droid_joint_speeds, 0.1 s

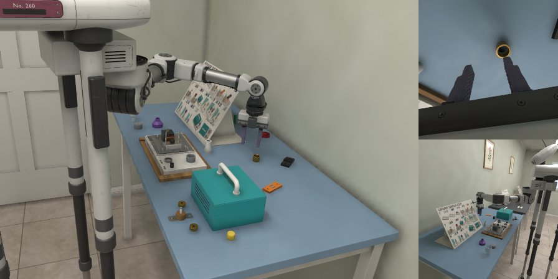R joints -52 91 94 104 90 86 84, 737 -1 915, 0 0 -100, 68 -73 0, 48. Torso joints 676. Base. Camera -107 -986 1490, 50 76 -41, 85 -52 7

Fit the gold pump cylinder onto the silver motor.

[0.25, -0.09, 0.08, -0.27, 0.11, -0.10, 0.16, 0.56, 0.000, 0.000, 0.000, 0.00]
